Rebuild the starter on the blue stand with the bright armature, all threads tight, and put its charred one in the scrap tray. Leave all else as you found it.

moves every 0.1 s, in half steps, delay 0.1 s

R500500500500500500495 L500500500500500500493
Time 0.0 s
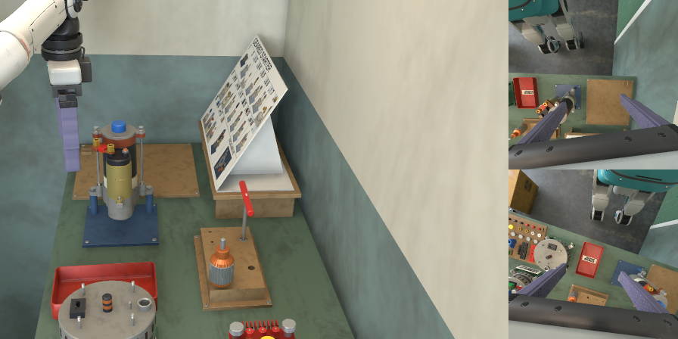C528 R426634503500600500467500594128e415578430 L402625605500600500466500594128e329570619

R502502493500514500500 L503502486
R505504485500534500486 L506506461500498500480
R507504474500556500500 L511510434
R510506464500576500491 L514514415500498500472e529482474
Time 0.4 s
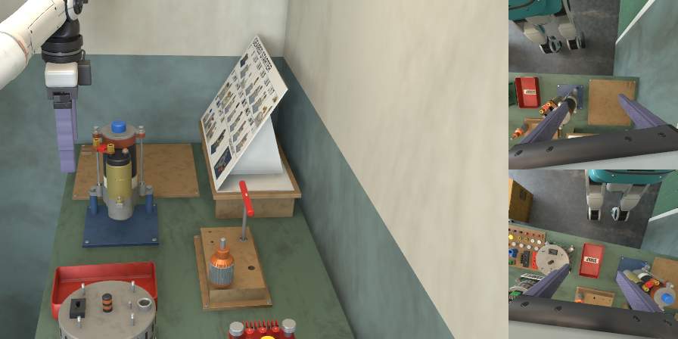C528 R427634501500600500484500599114e415578428 L403626599500600500466500594111e330570618

R511506461500586500500e483490466 L516516404e535478467
R513508461500590500490e483490466 L517516399500498500487e539480463
R513506461500590500500e483494466 L517516399e542482460
R513508461500590500491e483496466 L519516400497496499487e543484456
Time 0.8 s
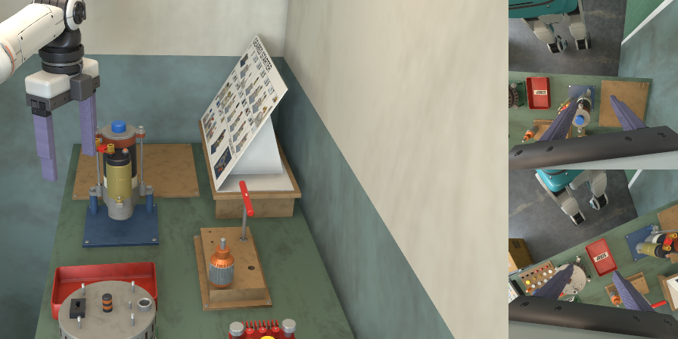C528 R430636492500600500547500588095e412576421 L406630578500600501464499593081e338566612

R513508461500590500500e483496468 L517516399e543486451
R511506461500590500491e481498469 L517516399500498500486e546488446
R511506461500590500500e482498470 L517516401500498500500e547490443
R513508461500590500491e482498470 L519516400497498499487e545492440
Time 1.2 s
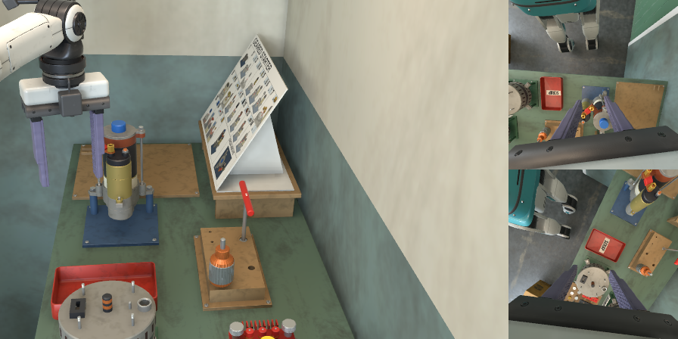C528 R432637484500600500592500538077e408576414 L410633556500600501462499593054e348562600

R513508461500590500500e483498472 L517516399497496499500
R513508461499590498491e481500473 L517516399500496500487
R512508459499590498500e482500475 L517516401
R510506460500588500491e482500475 L516516404497498499495
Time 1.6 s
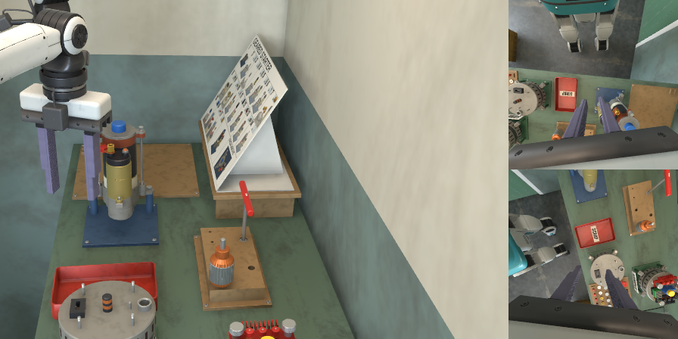C528 R435639475500600500596500471059e404576407 L414637534500600501460499592028e358561585

R511506461500588500500e482500477 L514514420497498499500
R511508461500590500491e485504478 L512510442
R513508461500590500500e489512476 L507504467
R513506461500590500490e496526474 L501502487
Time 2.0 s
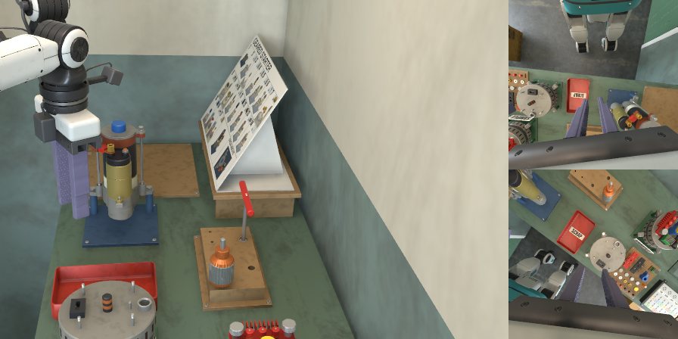C528 R437641466500600500556500417041e400576402 L417640518500600500459500591023e364563572

R513506461500590500500e495524476
R511508461500590500492e492518479 L501500502
R511508461497590499500e490516480
R511508461498588501496e494522479
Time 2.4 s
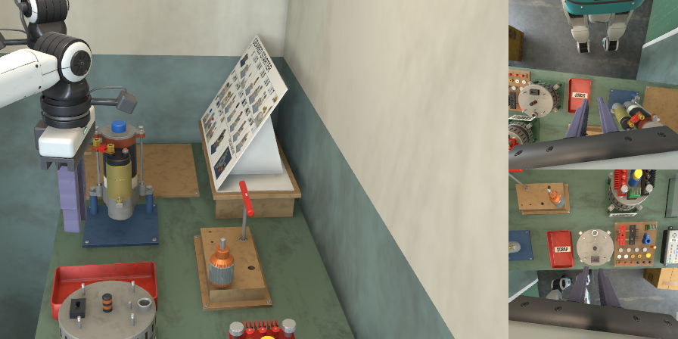C528 R440642458500600501491501400023e398581396 L417640517500600500459500591023e365563571

R511506468500574500500e495522481
R508504476500554500500e495514487
R503502486498532501500
R500500496500514500500 L500500500
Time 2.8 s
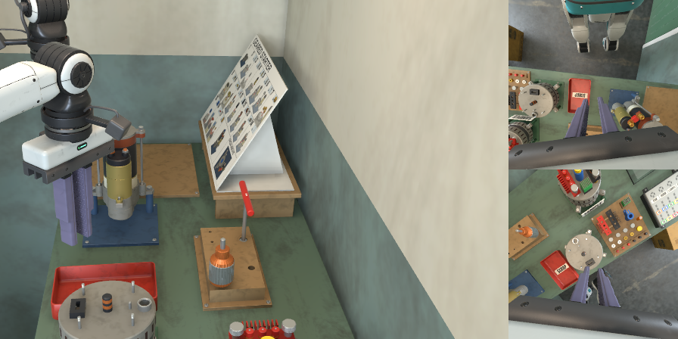C528 R442644451500600500444500417019e397585392 L417640517500600500459500591023e365563571

hold
hold
B501500502
B509500512
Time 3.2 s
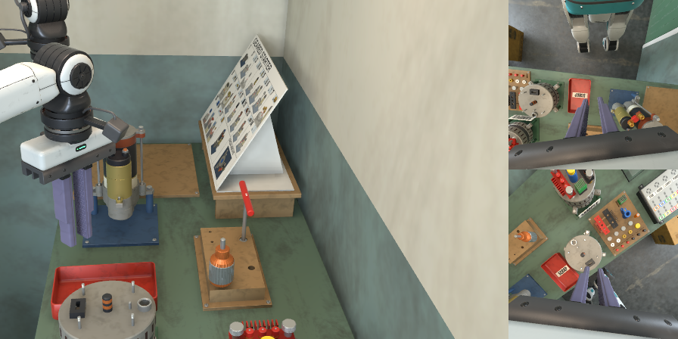C528 R442644451500600501442500419019e397585392 L417640517500600500459500591023e365563571

B521501528
R506502504 L504502505500498500500 B534501545
R507504506498498501500 B543502556
B545502560
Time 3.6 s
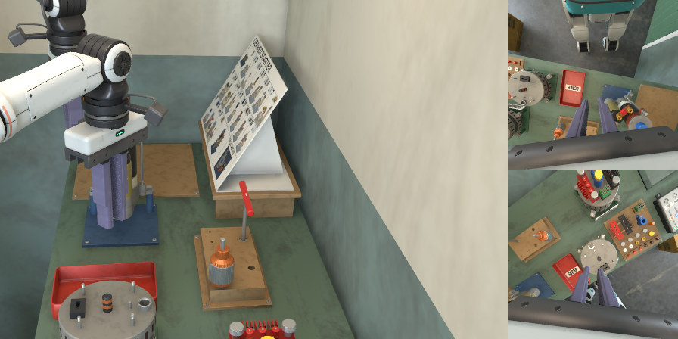C528 R456643468500600501450501413019e412585401 L424640531501600500449500586023e366563577

B541502556
B533502545
B521501528
hold
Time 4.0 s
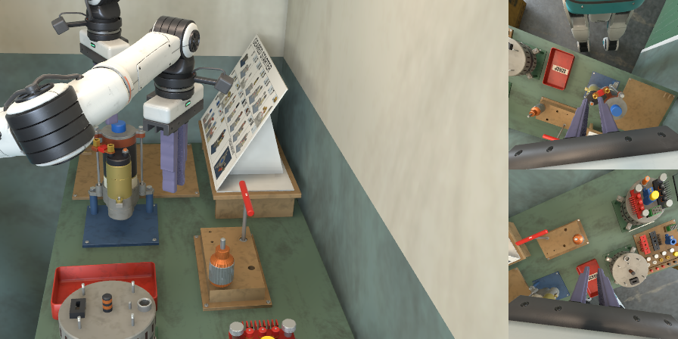C528 R475644497500600500465500406019e444585427 L433640555500600500437500577023e369563592

R497498493 L498498494
R497498493502502499500
hold
hold
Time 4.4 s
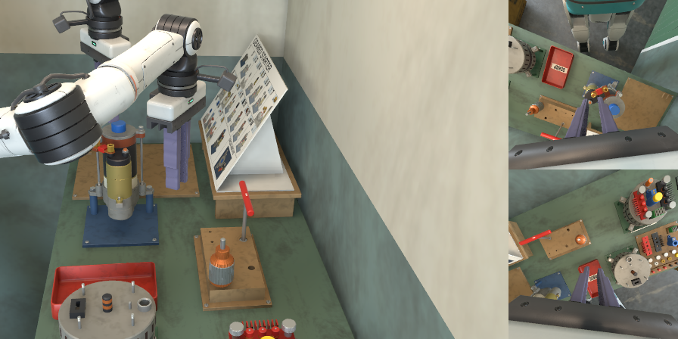C528 R475644497500600500465500406019e446585429 L433640555500600500436500577023e369563593

hold
hold
L500516500
L500536500
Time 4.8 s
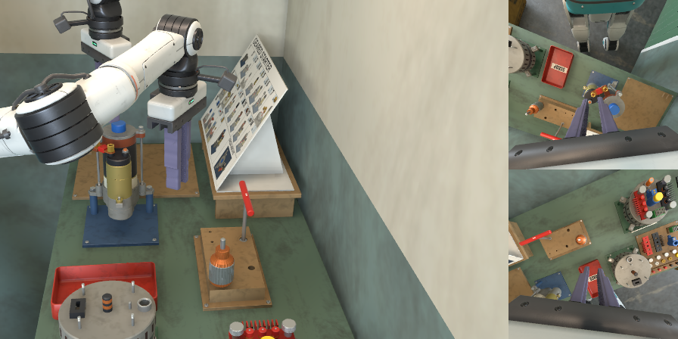C528 R475644498500600500465500406019e446585429 L433640555500600500436500577023e369563593

L500546500
L500548500
L500548500
L500542500
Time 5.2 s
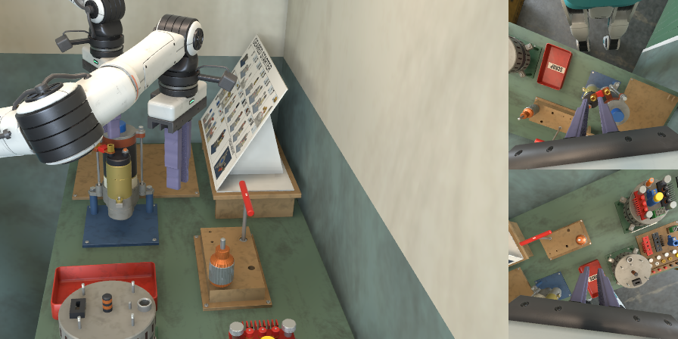C528 R475644498500600500465500406019e446585429 L433650556500600500436500577023e371566595

L500534500e507506497
L500526500
hold
L500504500500500500477
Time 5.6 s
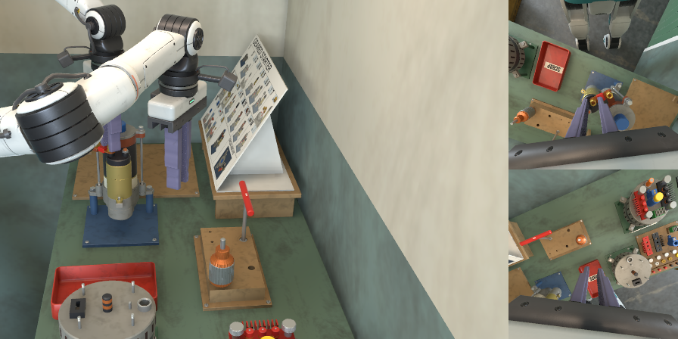C528 R475644498500600500465500406019e446585429 L433657556500600500436500577023e373567595

L500500500
hold
hold
hold
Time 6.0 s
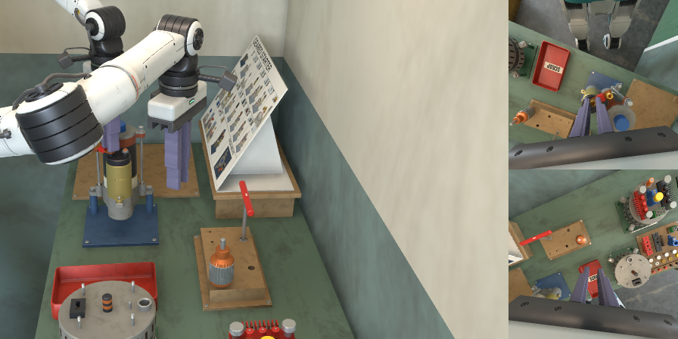C528 R475644498500600500465500406019e446585429 L433657556500600500436500577013e373568595

hold
L500500500500492500500
L500500500500452500500
L500500500500410500500e494478472
L500498500500390500500
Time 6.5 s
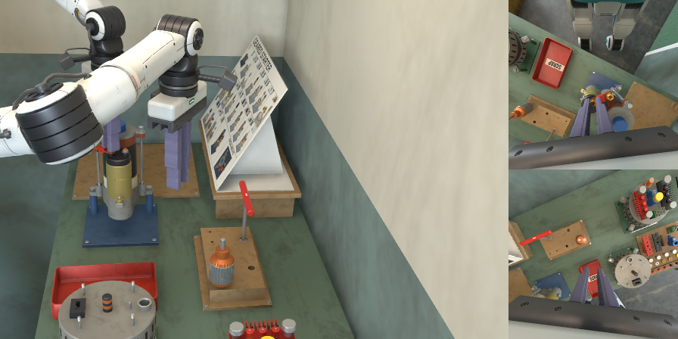C528 R475644498500600500465500406019e446585429 L433657556500600500425500566013e373567594

L500498500500386500500
L500498500500388500500
L500498500502388499500e496490484
L500498500502386499500e499498498
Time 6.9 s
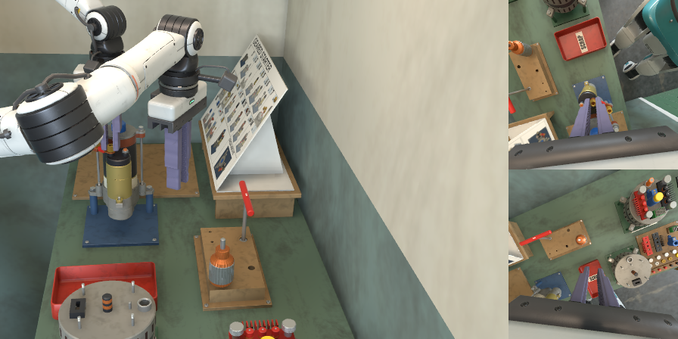C528 R475644498500600500465500406019e446585429 L433657556500600500401500488013e371562587

L500498500500386500500e500500500
L500500500500388500500e499498498
L500498500500388500500e499498498
L500498500500386500500e499500503
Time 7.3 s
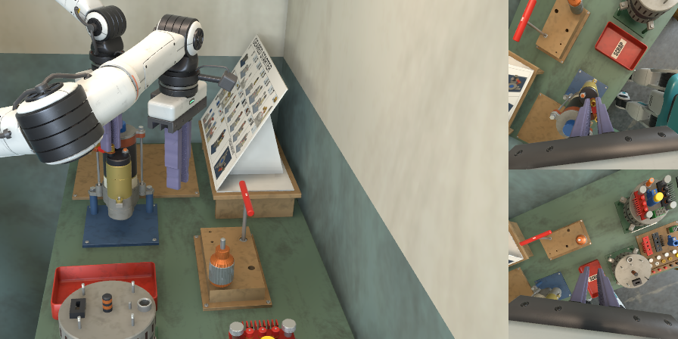C528 R475644498500600500465500406019e446585429 L433657556500600500444500417013e371562586

L500498500502386499500e499502503
L500498500500388500500e500502504
L500498500500386500500e501500502
L500498500502386499500e500496494
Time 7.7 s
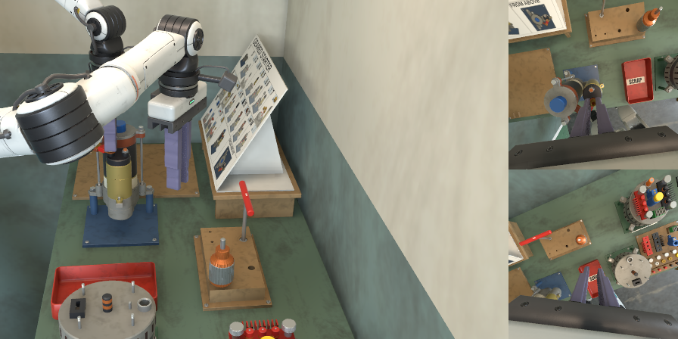C528 R475644498500600500465500406019e446585429 L433657556500600500525500403013e371562587

L500498500500388500500e498496494
L500498500500388500500e499498496
L500498500502386499500e500500500
L500498500500386500500e501502502
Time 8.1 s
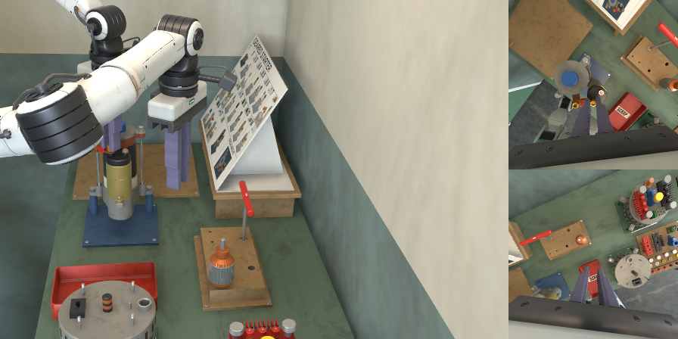C528 R475644498500600500465500406019e446585429 L433657556500600500590500456013e371561586

L500500500500386500500e500498496
L500500500500386500500e498494490
L500500500500396500500
L500500500500434500500
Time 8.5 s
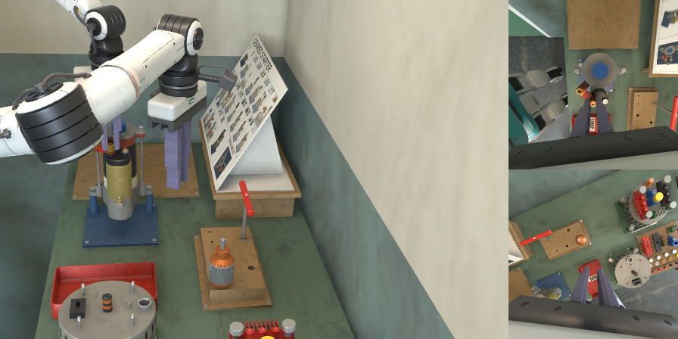C528 R475644498500600500465500406019e446585429 L433657556500600500592500540013e371561586

hold
hold
hold
L500500500500500500510
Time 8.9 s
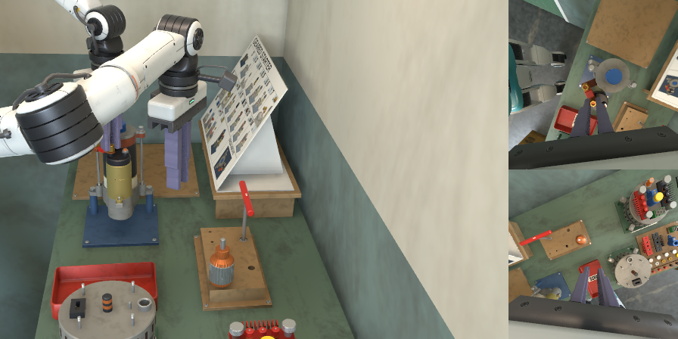C528 R475644498500600500465500406019e446585429 L433657556500600500577500564013e370559583

hold
hold
hold
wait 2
L500500500500526500500
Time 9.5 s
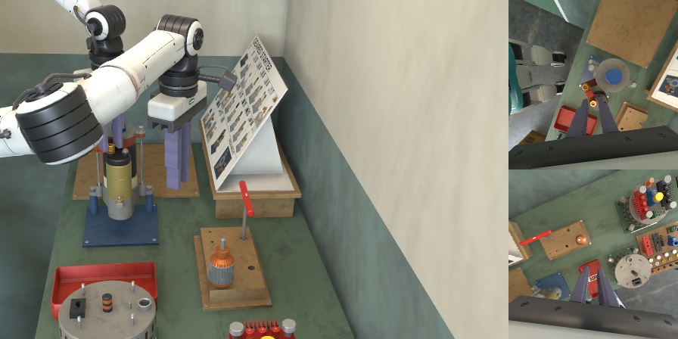C528 R475644498500600500465500406019e446585429 L433657556500600500577500564023e370559583

L500500500500572500500
L500500500500604500500
L500500500500614500500
L500500500500616500500
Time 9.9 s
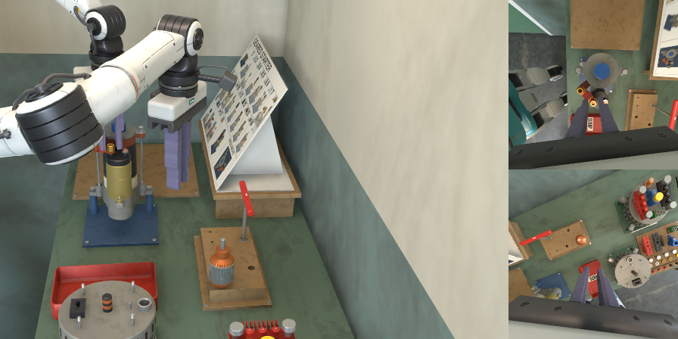C528 R475644498500600500465500406019e446585429 L433657556500600500597500523023e371562588

L500500500500616500500
L500500500500614500500
L500500500500614500500
L500500500500614500500
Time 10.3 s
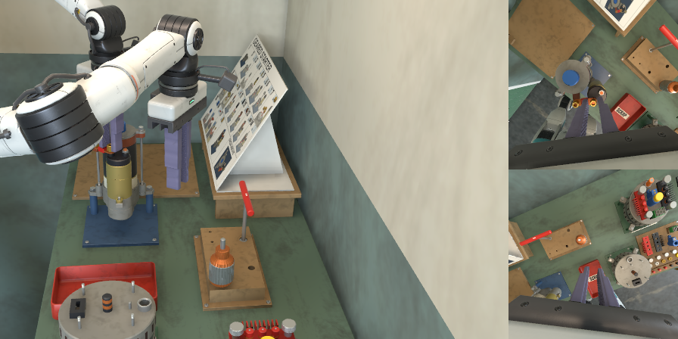C528 R475644498500600500465500406019e446585429 L433657556500600500580500440023e374569596

L500500500500614500500
L500500500500616500500
L500500500500616500500e506524517
L500500500500614500500
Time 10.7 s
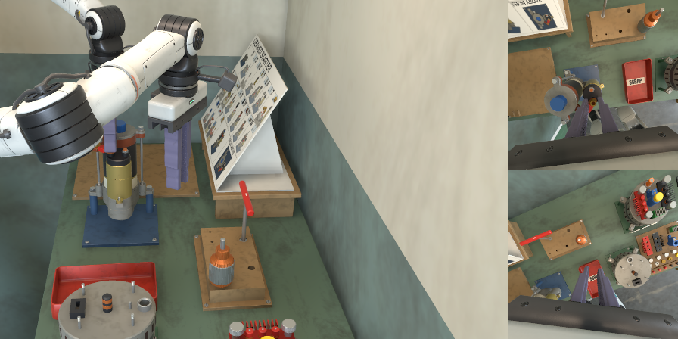C528 R475644498500600500465500406019e446585429 L433657556500600500506500400023e376576602

L499500498500614500500
L500500500501616502500
L500500500501616502500
L500500500498614501500e505522509
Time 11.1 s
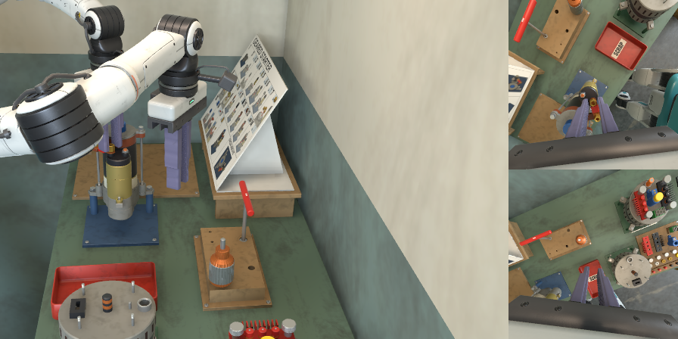C528 R475644498500600500465500406019e446585429 L433657556500600501427500432023e377581605

L500500500498614501500
L500500500500616500500
L500500500500616500500
L500502500500614500500
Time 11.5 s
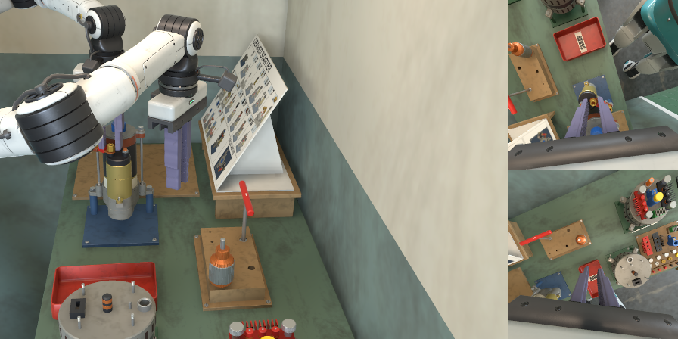C528 R475644498500600500465500406019e446586429 L433657556500600500401500512023e378587607

L500500500500614500500e507516502
L500500500500616500500
L500500500500616500500
L500500500500588500477
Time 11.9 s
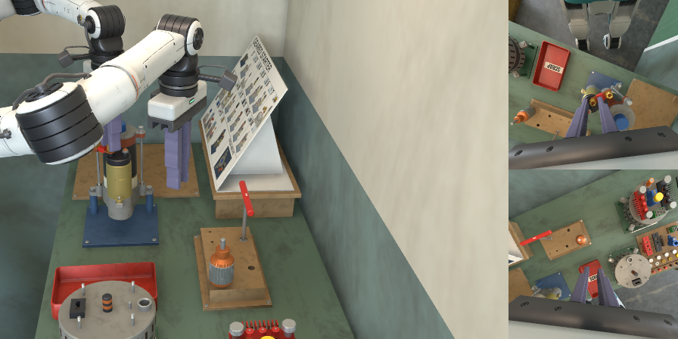C528 R475644498500600500465500406019e446585429 L433657556500600500445500584023e379591608

L500500500500542500500
hold
L500500500
hold
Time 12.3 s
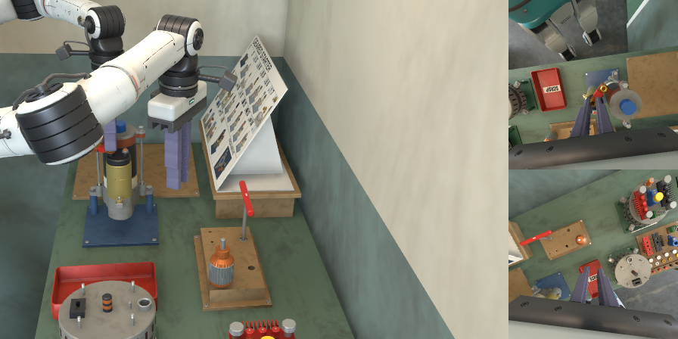C528 R475644498500600500465500406019e446585429 L433657556500600500483500599013e380593609

hold
L500500500500476500500
L500500500500432500500
L500500500500402500500e497476493
L500500500501392502500
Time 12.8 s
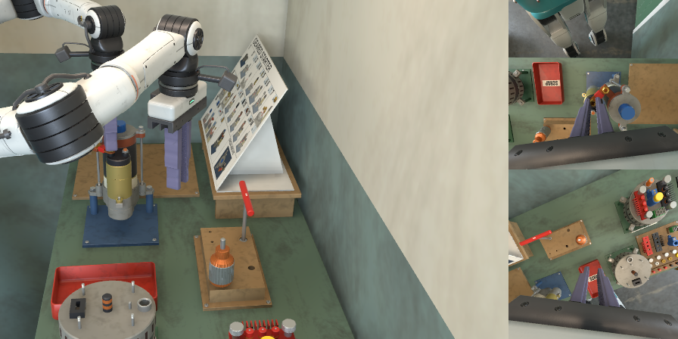C528 R475644498500600500465500406019e446585429 L433657556500600500460500592013e380593608

L500500500500390500500
L500500500500390500500
L500500500500392500500
L500500500502392499500
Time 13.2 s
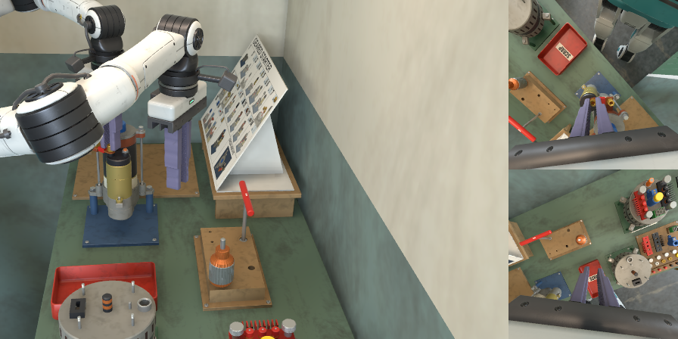C528 R475644498500600500465500406019e446585429 L433657556500600500406500533013e379588607

L500500500500392500500e496474489
L500500500500390500500
L500500500500390500500
L500500500500392500500
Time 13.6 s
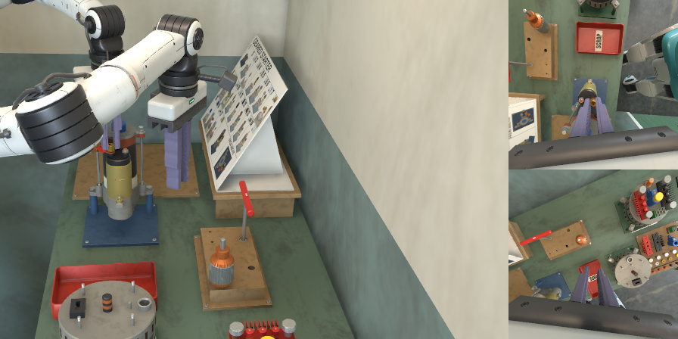C528 R475644498500600500465500406019e446585429 L433657556500600500412500453013e377583606

L500500500500392500500
L500500500500390500500e493470481
L500500500501390502500
L500500500500392500500
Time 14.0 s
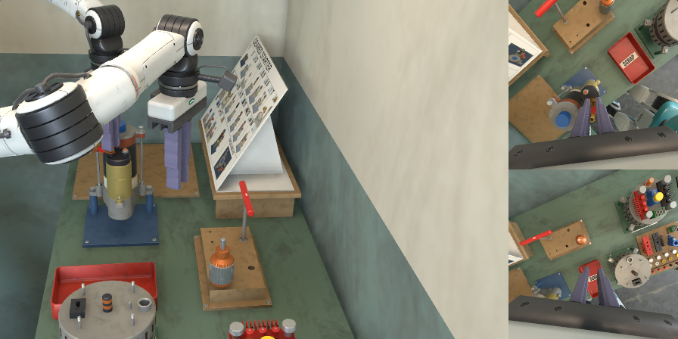C528 R475644498500600500465500406019e446585429 L433657556500600500475500403013e376577603

L500500500500392500500
L500500500500390500500
L500500500502390499500
L500500500501392502500e492470469
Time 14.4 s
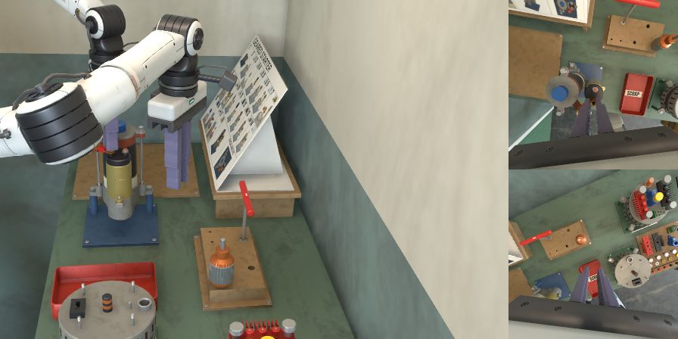C528 R475644498500600500465500406019e446585429 L433657556500600500554500416013e374572599

L500500500500392500500
L500500500502392499500
L500500500503392501500
L500500500500390500500
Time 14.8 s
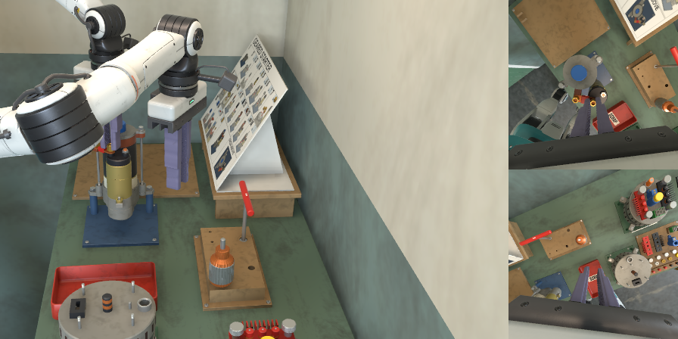C528 R475644498500600500465500406019e446585429 L433657556500600500598500483013e372566593

L500500500502390499500
L500500500503392501500
L500500500500416500500
L500500500500460500500
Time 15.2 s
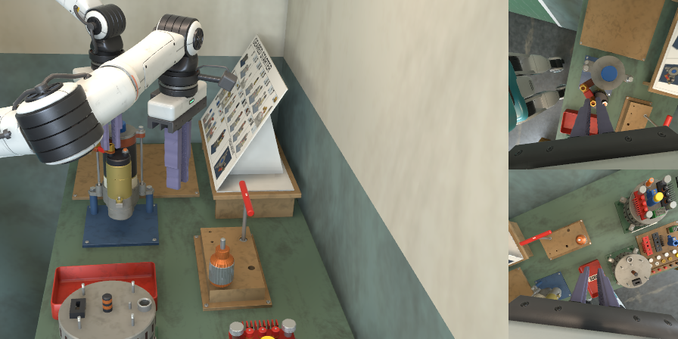C528 R475644498500600500465500406019e446585429 L433657556500600500579500561013e370560584

hold
hold
L500500500500500500510
hold
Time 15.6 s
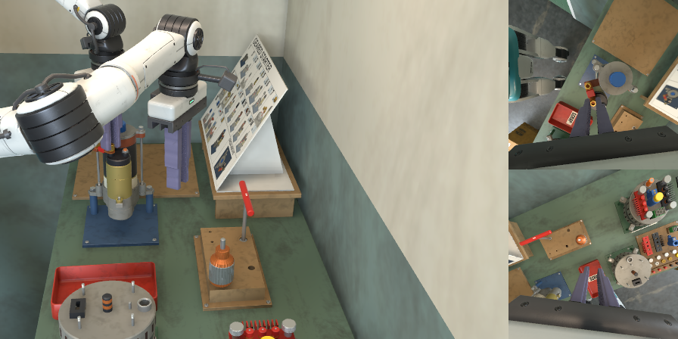C528 R475644498500600500465500406019e446585429 L433656556500600500567500574013e370559583

hold
hold
L500500500500508500500
L500500500500550500500
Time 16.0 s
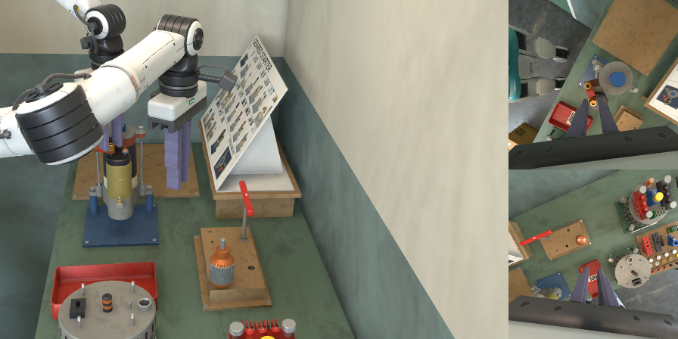C528 R475644498500600500465500406019e446585429 L433656556500600500568500574023e370559583

L498500501500592500500
L501502502500610500500
L500502500500614500500
L500500500500616500500
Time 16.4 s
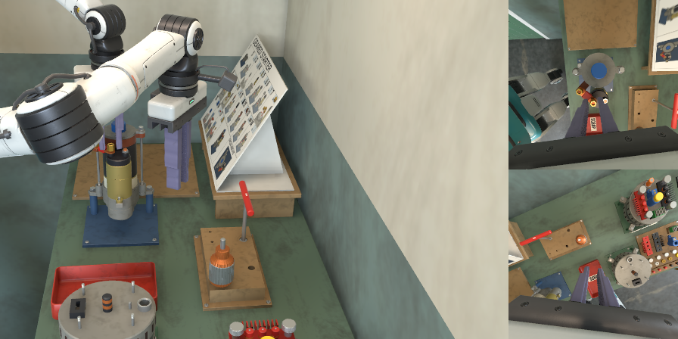C528 R475644498500600500465500406019e446585429 L433657556500600500599500515023e371563589

L500500500500616500500
L500500500500614500500
L500500500500614500500e509524522
L500500500500614500500
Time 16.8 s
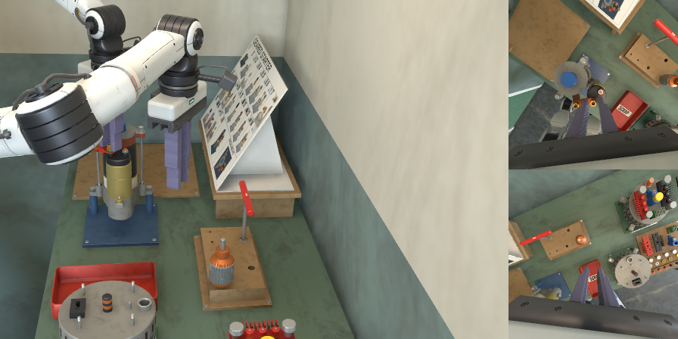C528 R475644498500600500465500406019e446585429 L433657556500600500575500434023e374570597

L500500500500616500500
L500500500500616500500
L500500500500614500500
L500502500500614500500
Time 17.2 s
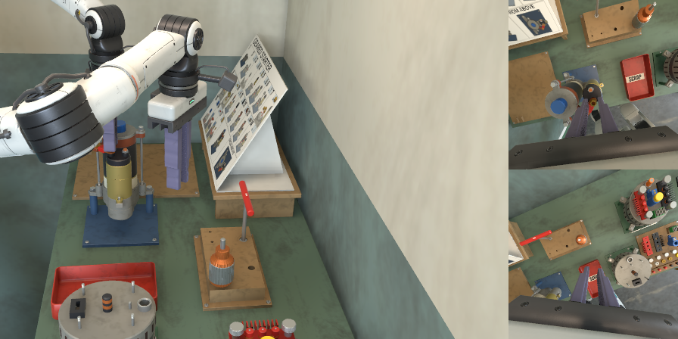C528 R475644498500600500465500406019e446585429 L433656556500600500497500400023e375576602

L500502500500614500500e507524512
L500500500500616500500
L500500500501616502500
L500500500501614502500
